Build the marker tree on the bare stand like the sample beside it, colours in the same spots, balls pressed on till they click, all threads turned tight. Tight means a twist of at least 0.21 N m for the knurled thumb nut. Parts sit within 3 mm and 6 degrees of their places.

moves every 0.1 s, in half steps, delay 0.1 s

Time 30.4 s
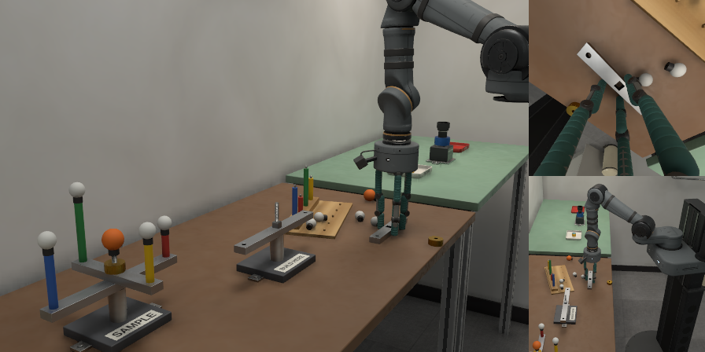C514 R575607573500600500416499555040e578474568

R500500500500500500490
R500500500500500500490
R500500500500500500490
hold
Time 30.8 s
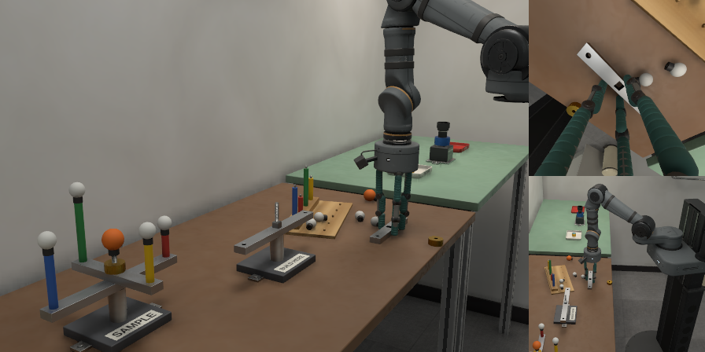C514 R575607573500600500416499555039e578474568

hold
R500476500
R496454496500496500500
R475442482500480500500
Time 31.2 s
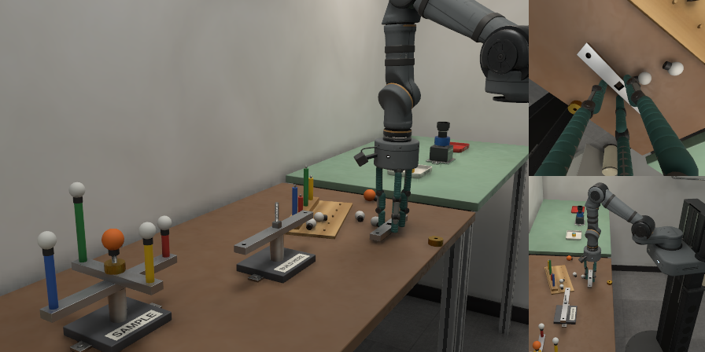C514 R575603573500600500416499555038e579472567

R451440464499464499500e481448444
R431444452499454499500e472454431
R422448447500448500500e472462425
R418452443499446501500
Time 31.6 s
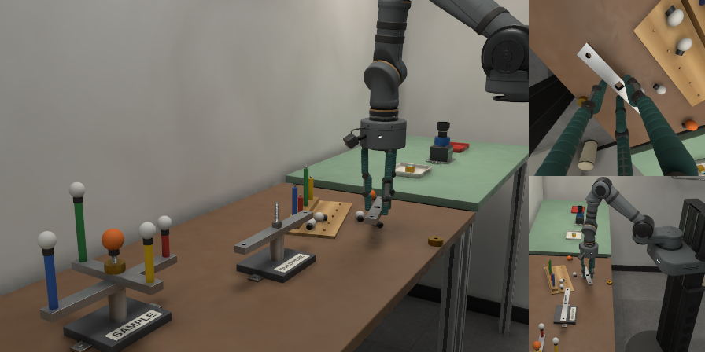C514 R563591565500600500404500529038e575461555

R418454443499448501500
R416454444499448501500
R416454444499446501500
R418456443499446501500
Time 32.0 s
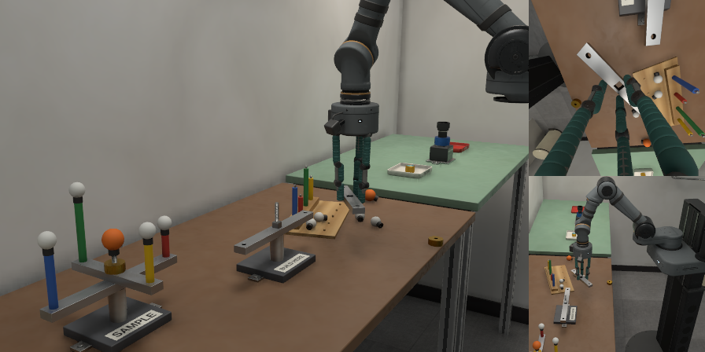C514 R545580552501600500401501489038e571455540

R418458443500448503500
R416458441500448503500
R416462441499448501500
R413466441499448501500
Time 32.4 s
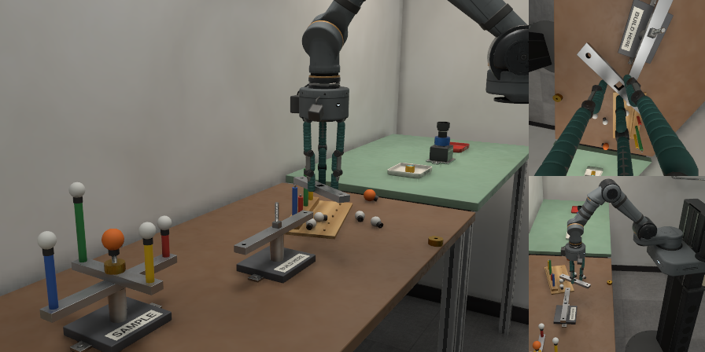C514 R524570538500600500416500446038e565455526

R416474444499450501500
R429484452499456501500
R440496458500464503500
R459510473500476503500
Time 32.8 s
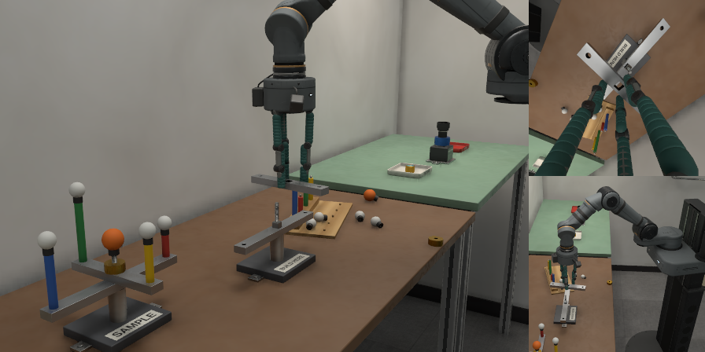C514 R510566528501600500436500423038e559460520

R475518485500484503500
R490518495499492501500
R499512501
R501508501500500500500
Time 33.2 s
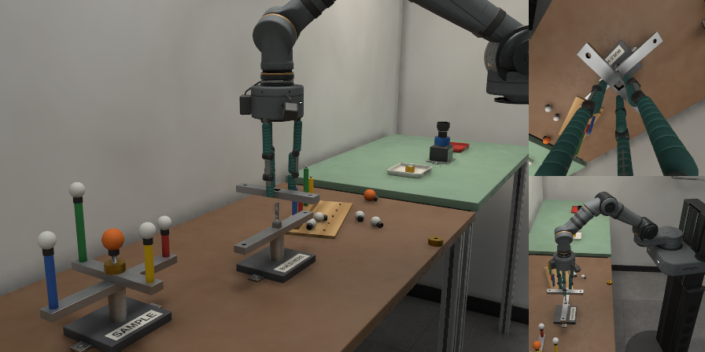C514 R505570524500600499445500417038e555464518

hold
hold
hold
hold
R501516501
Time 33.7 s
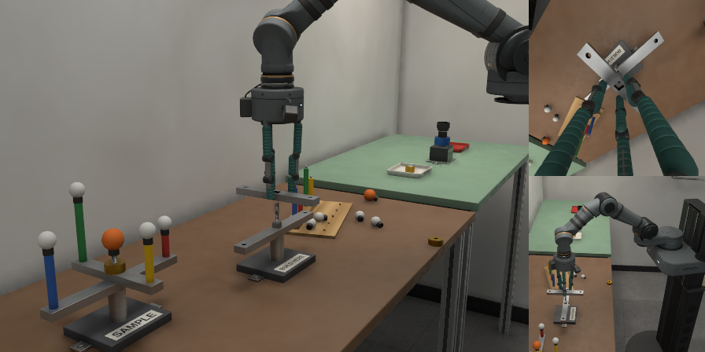C514 R505571525500600500445500417038e555465518

R501532501501500499500
R500538500
R499534499
R500528500
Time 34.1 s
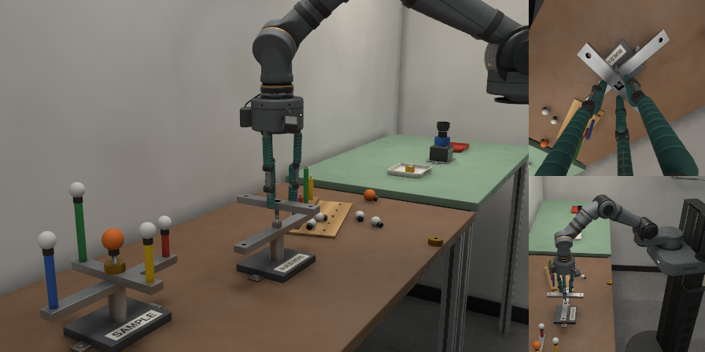C514 R505576525501600500445501417038e553468518

R503518500
R501508501
R500502500
hold
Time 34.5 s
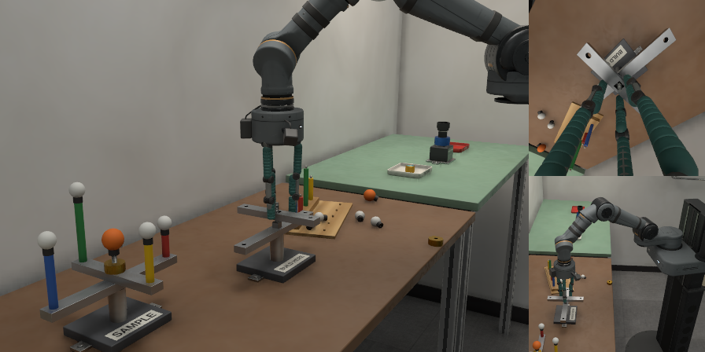C514 R506581525501600500445501417038e551471518

hold
R500500500
R499502499500502500500
R499506499
R500508500
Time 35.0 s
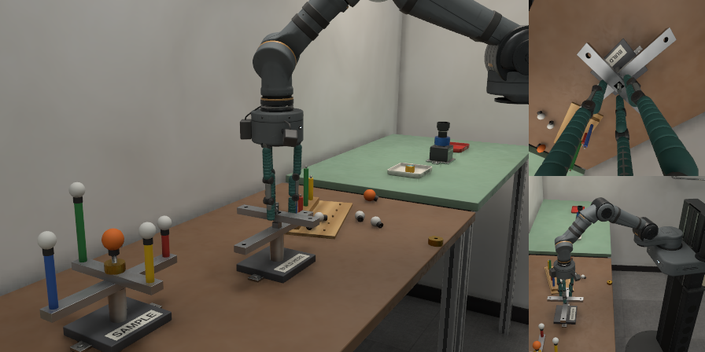C514 R505581525501600500444501417038e551471518

R500508500
R500508500
R500510500
R500510500
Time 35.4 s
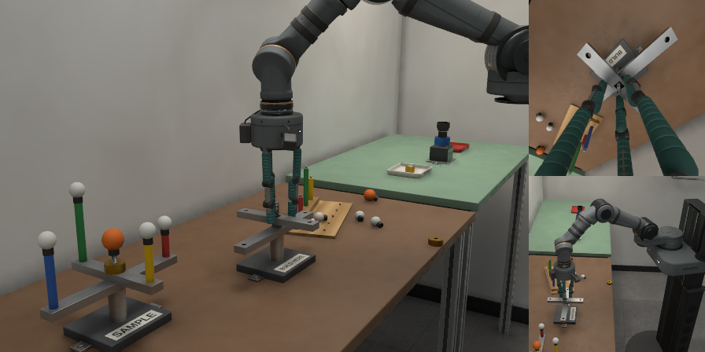C514 R505583524501600500444501417038e550472518

R500510500
R500508500
R500506500
hold
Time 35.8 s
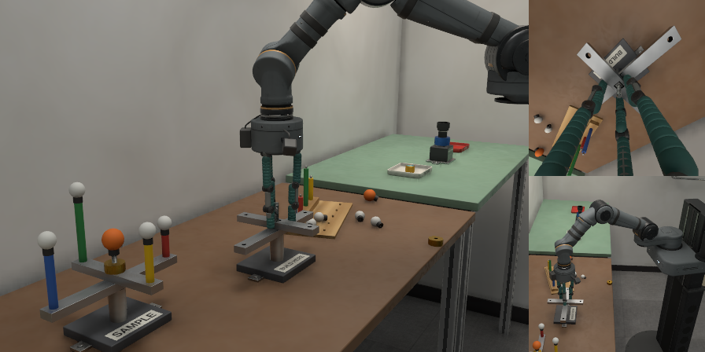C514 R505585524501600500444501417038e550473518

hold
R500502500
R500502500499500499515
R500500500
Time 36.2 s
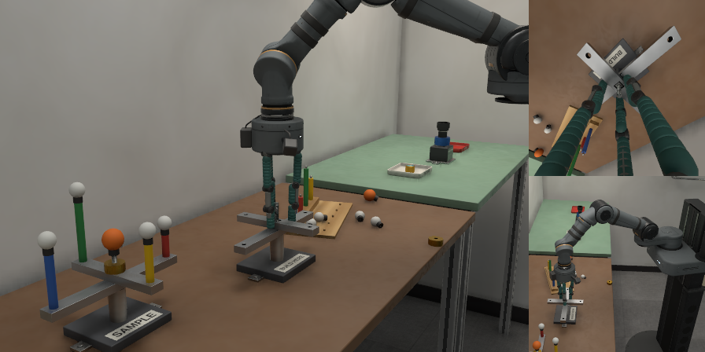C514 R505585524500600500444500417038e550473518

R500498500
hold
hold
hold
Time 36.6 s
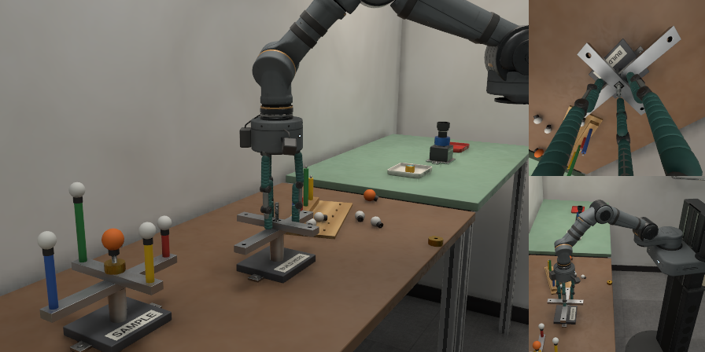C514 R505585524501600500444500417053e550473518

R500482500
R500464500
R500454500
R503452500
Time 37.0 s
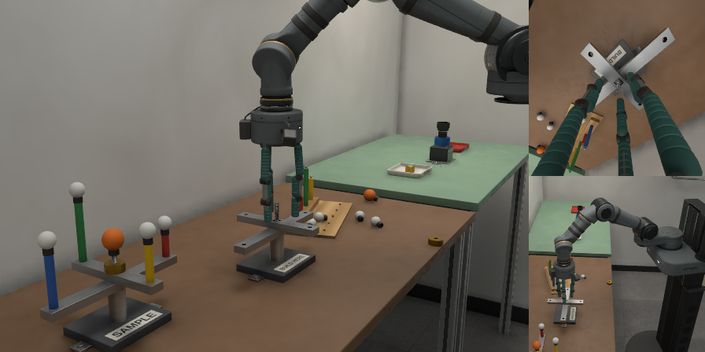C514 R505580524501600500444500417053e551471518

R504446502500494500500
R514446503500486500500
R545462513500470500500
R575484526500452500492
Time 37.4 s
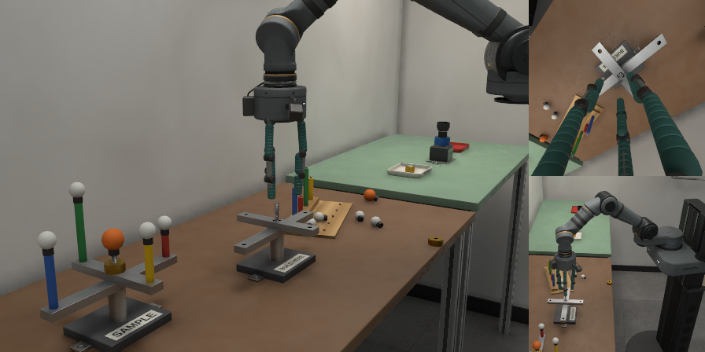C514 R510568526500600500455500411053e558461519

R592504532499442499500
R595514532499440499500
R596522531499438499500
R596526531500438497500
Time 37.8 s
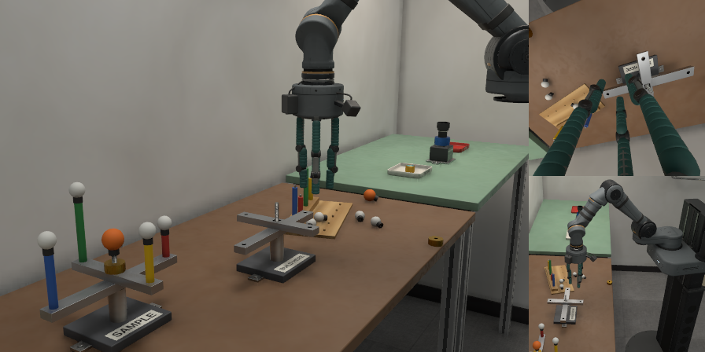C514 R527570532499600500492500400045e566454523

R596528531500438497500
R595530530499440499500
R595532530499438499500
R595532532499438499500
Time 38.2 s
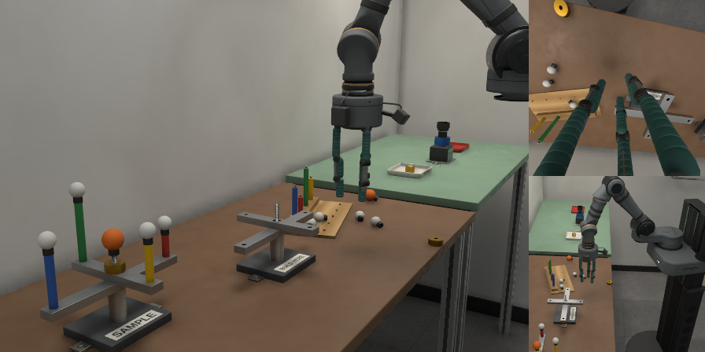C514 R548577538500600500538500408045e573450531

R593532531500438500500
R591532531500440500500
R586532529500442497500
R581530526500446497500
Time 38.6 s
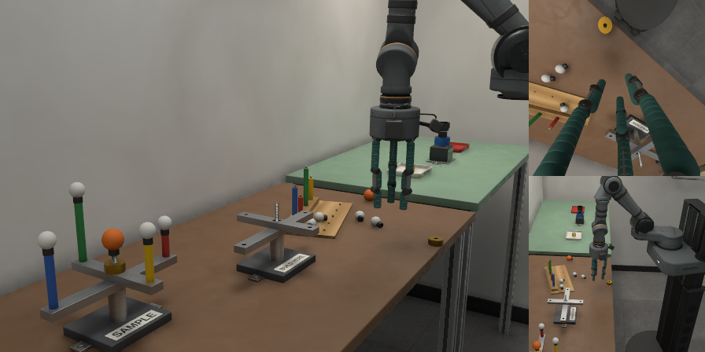C514 R568584545500600500576500435045e577451541

R580532525500446500500
R588534528500444500500
R585534525499446499500
R566530518499454499500
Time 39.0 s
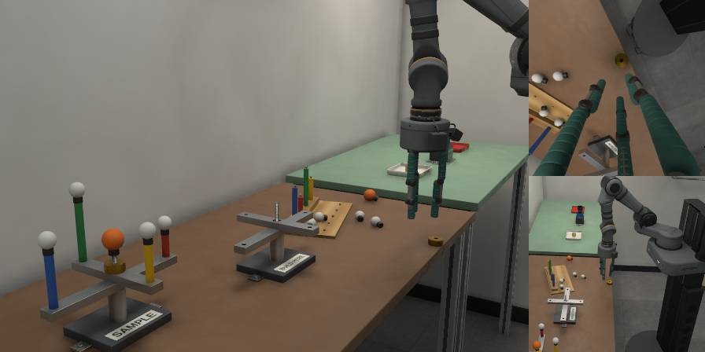C514 R588592552500600500597500475045e587459551

R542528513500466500500e529528517
R524528508500480500500e517526509
R511522503500490500500
R501514501
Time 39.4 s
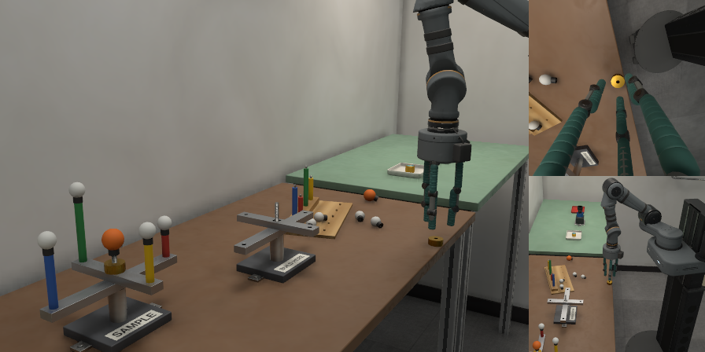C514 R594597554500600500600500492045e590464554

R497508500
Re512500495
R500500500500500500500
R503498500
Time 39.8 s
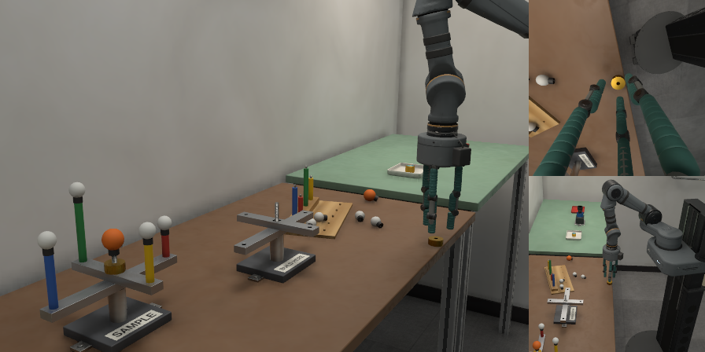C514 R594599554500600500600500493045e591466554

hold
R497512497
R497530494
R497536494
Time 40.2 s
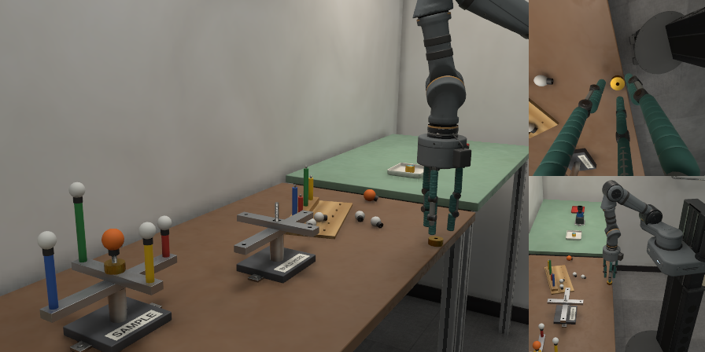C514 R594602553500600500600500493045e589469554

R500530497500500500460
R500520500500500500460
R500508500500500500460
R500502500500500500462
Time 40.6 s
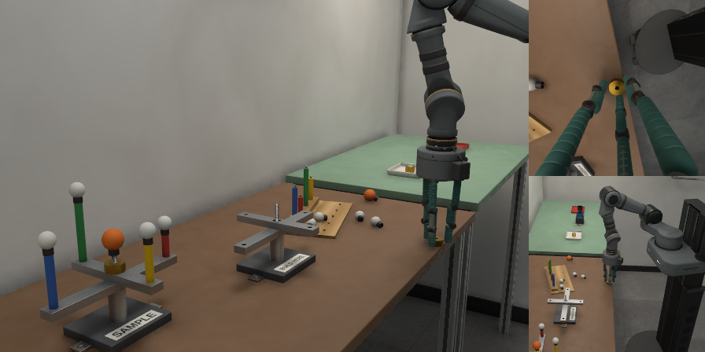C514 R594606553500600500600500493034e587474554

hold
hold
hold
hold
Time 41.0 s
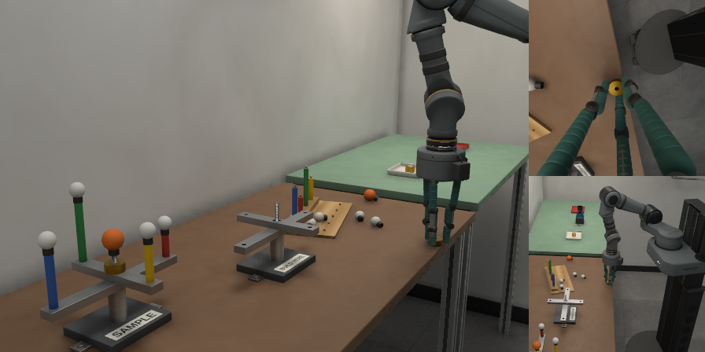C514 R594606553500600500600500493029e586474554

R492484497500498500500
R478466493500494500500
R453456484500490500500
R432456476500488500500
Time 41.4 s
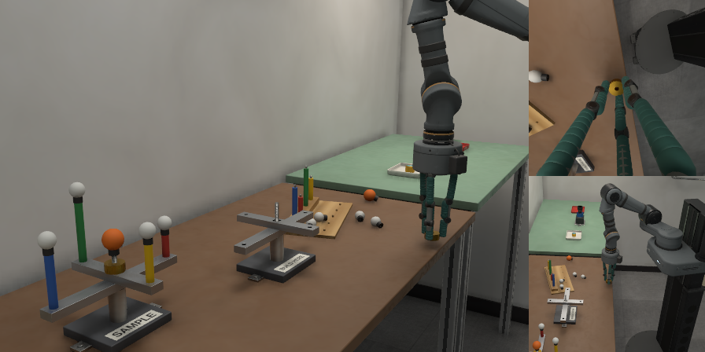C514 R591602552500600500600500496029e587470552

R416456471500486500500
R411456471500486500500e523474466
R411454471500484500500e523482468
R412452469499484501500
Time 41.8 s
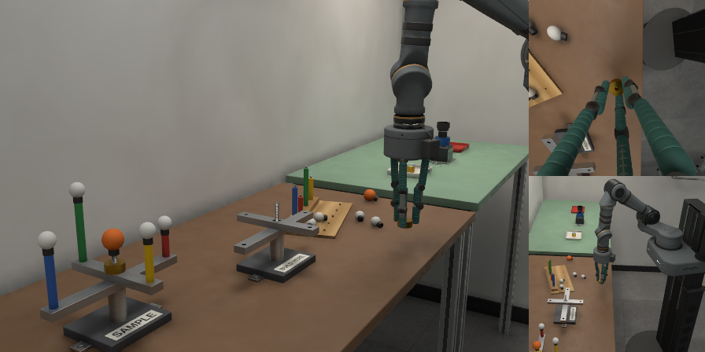C514 R572592546501600501600499506029e588462545

R409458469499486501500
R407460469500486500500
R408456470499484501500
R411456471500484503500
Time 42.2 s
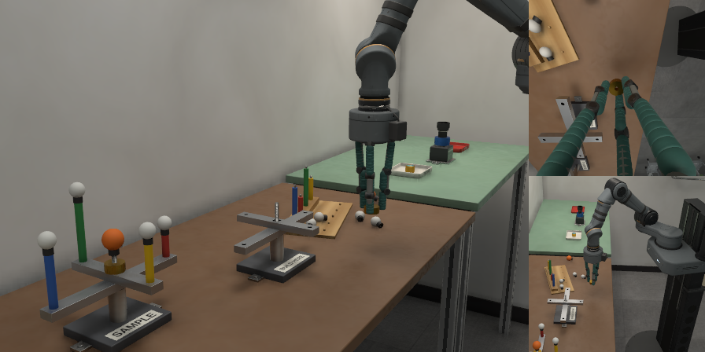C514 R552582539501600500598499518029e585458539

R411458471501486501500
R409462469501486501500
R407464469500484500500
R408466470499486501500
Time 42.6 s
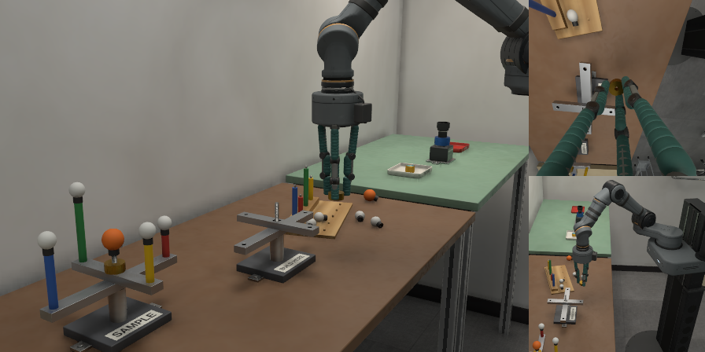C514 R530572532501600500595499531029e574460533

R407468469500486503500
R411476471501486501500
R421488472501488501500
R434498479500490503500
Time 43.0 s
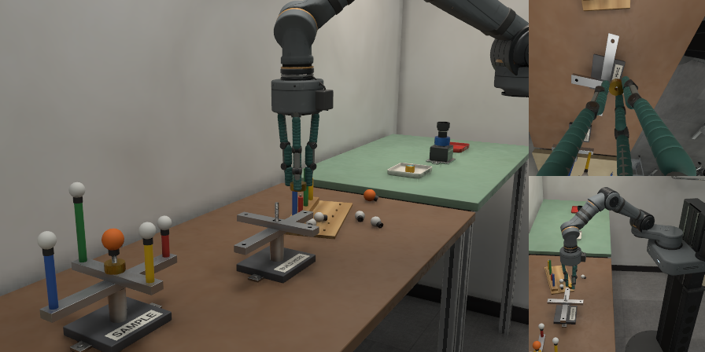C514 R513567526501600500592499539029e566464528

R457508488500492503500
R475518493
R489518497500498503500
R497512500
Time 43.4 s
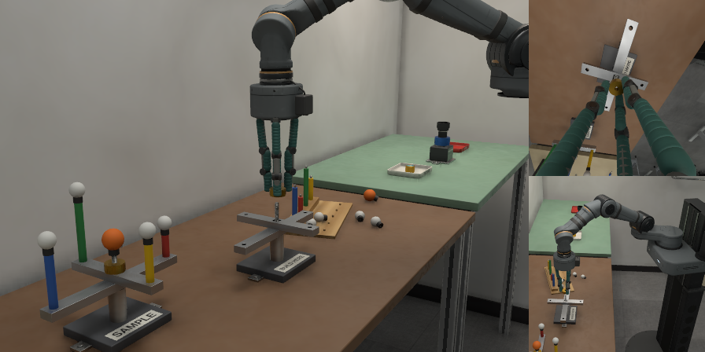C514 R505569523501600500590499544029e558470524

R501508501
hold
R500502500
hold
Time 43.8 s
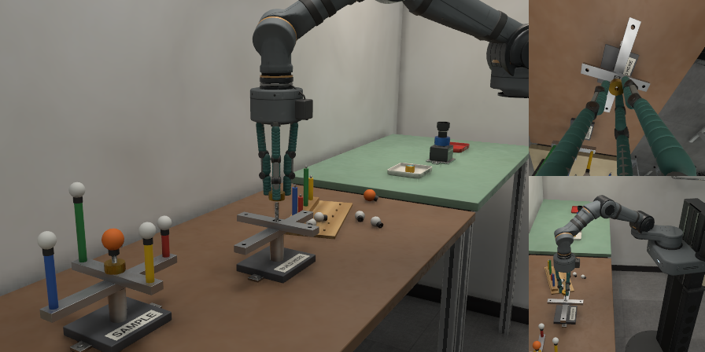C514 R505571523500600500590500544029e558471525

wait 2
R501500499
R500504497
R499506499
R499506499
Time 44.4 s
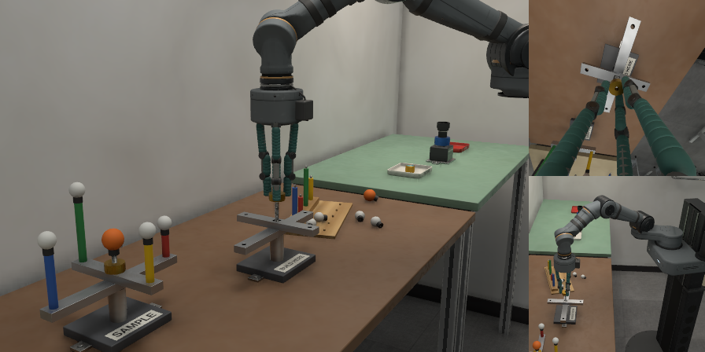C514 R505571523500600500590500544029e558472524

R499506499
R500508497
R500508500
R500510500499500499500
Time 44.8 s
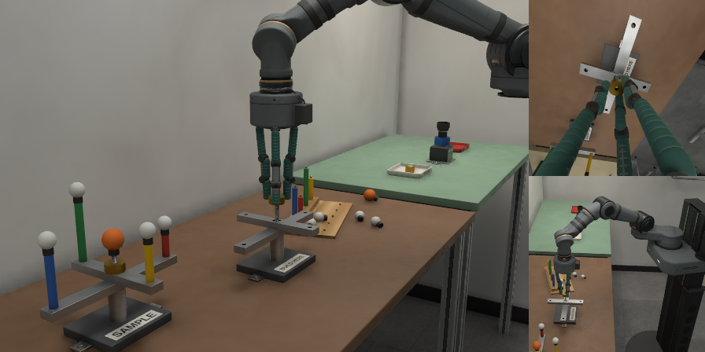C514 R504573523500600500590500544029e557472524

R500510500499492499500
R499512499500480500500
R500510500501472501500
R500510500500470500500
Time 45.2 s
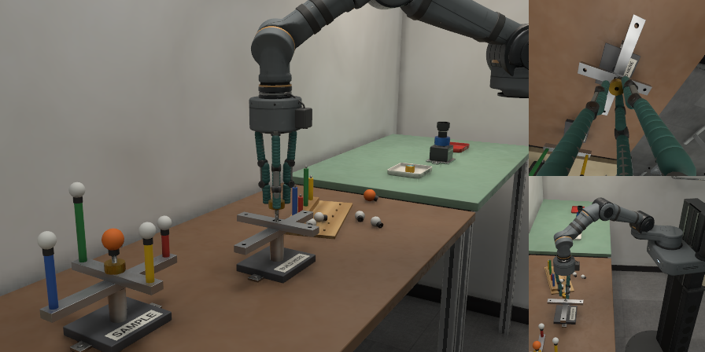C514 R504575523501600500586500550029e556474524

R500510500500470500500
R499510499500470500500
R500510500500470500500
R500510500499470501500
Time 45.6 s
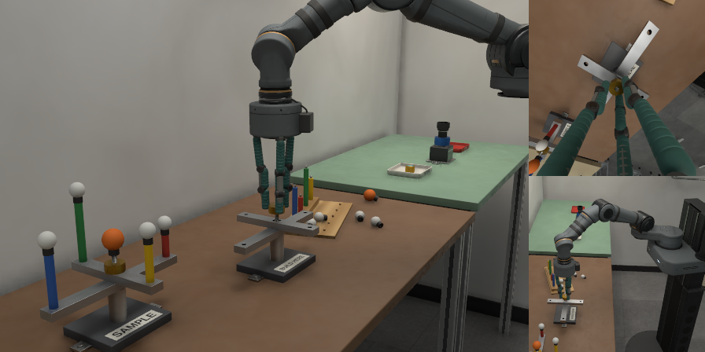C514 R504578523501600500573499569029e556475524

R500510500499470501500
R500510500500470500500
R500510500500476500500
R500510500500488500500
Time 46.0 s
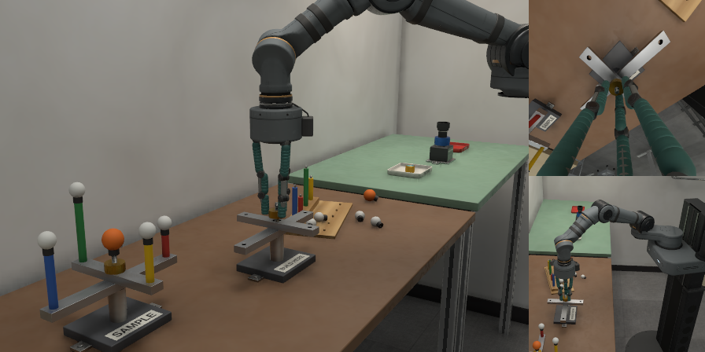C514 R504580523500600500555500584029e555477524

R499510499
hold
R499500499
hold
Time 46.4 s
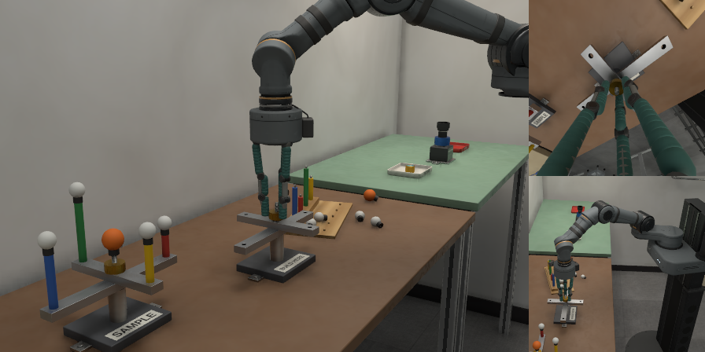C514 R504580523500600500550500586029e555477524

hold
hold
hold
hold
R500502497500546500505
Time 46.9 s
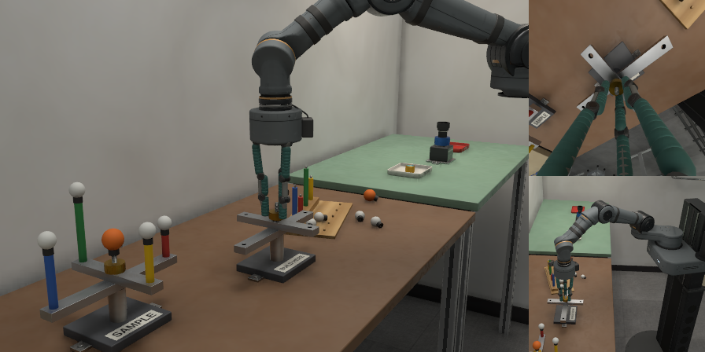C514 R504580523501600500550500586029e555477524

R500502497500592500500
R499502499500610500500
R499502499500612500500
R499502499501612499500
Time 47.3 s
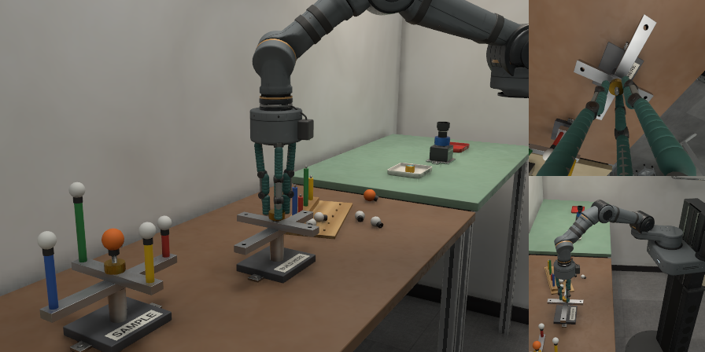C514 R505580523500600500587500549029e555476524

R499502499501612499500
R499502499500610500500
R499502499500612500500
R499502499500610500500
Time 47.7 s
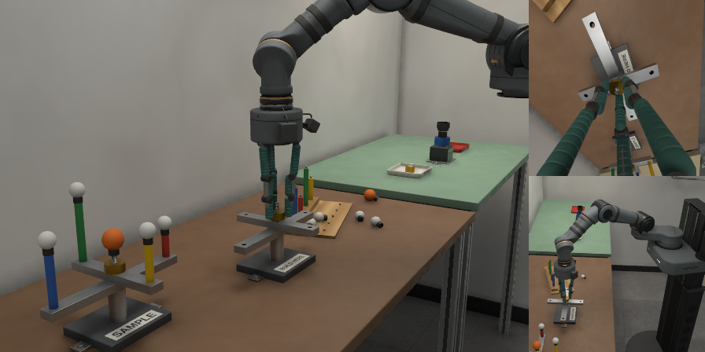C514 R505581523500600500591500459029e555475524

R499502499500608500500e501502501
R499502499500608500500
R499502499500610500500
R497502500500610500500
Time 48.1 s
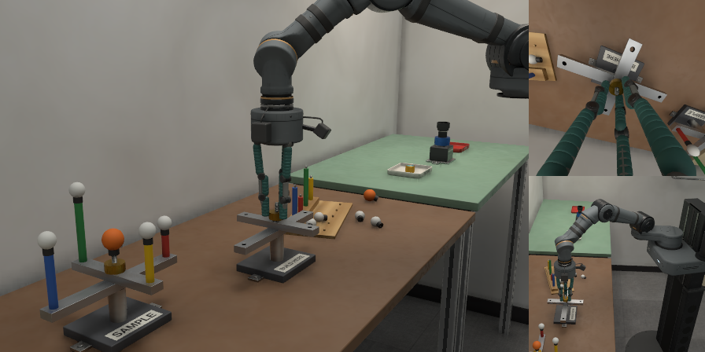C514 R505581523499600500541500409029e555475524

R497502500501610499500
R497502500501608499500
R499502501500608500500
R499502501500608500500
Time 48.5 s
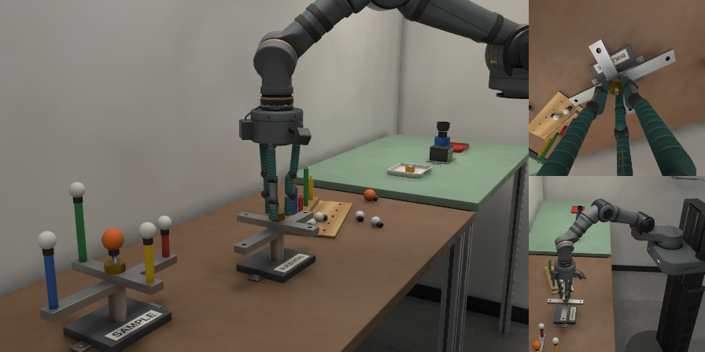C514 R505581523500600500461500408029e554475523

R499502501500612500500
R499502501500610500500e499502501
R500502500501610499500
R500502500501610499500
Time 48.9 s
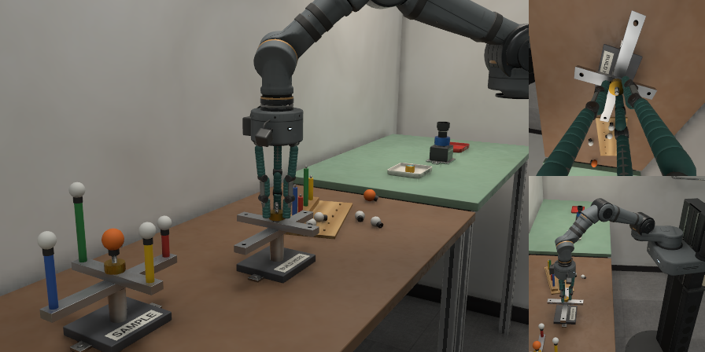C514 R504581523499600500406500466029e554474523

R500502500501610499500
R500502500501610499500
R500502500501608499500
R500502500501608499500
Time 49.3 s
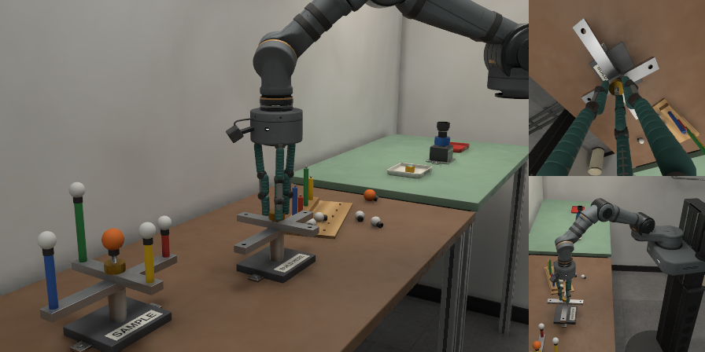C514 R504581523500600500411500546029e553473522

R500502500501610499500
R500500500501608499500
R500502500500600500510e500504503
R500502500500560500508
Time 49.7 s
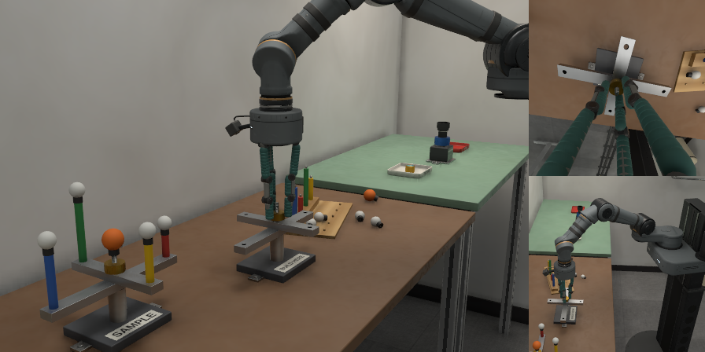C514 R504581523500600501473500596029e553473521

R500500500500510500500
R500500500500458500500
R500500497500418500500
R500500500500396500500
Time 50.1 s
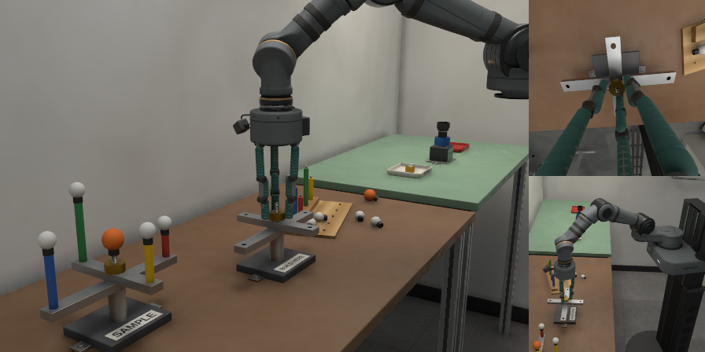C514 R504581523500600500485500599038e553473522

R499500501500390500500
R499500501500390500500
R500500500500390500500
R501500499500392500500
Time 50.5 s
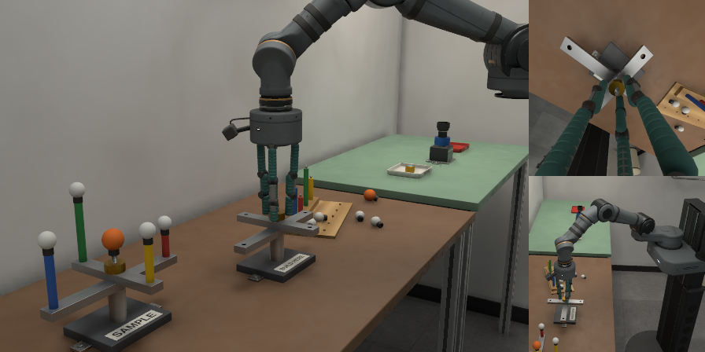C514 R504581523500600501419499558038e553474522

R500500500499392501500
R501500501497390500500
R501500501499392499500
R500500500500392500500
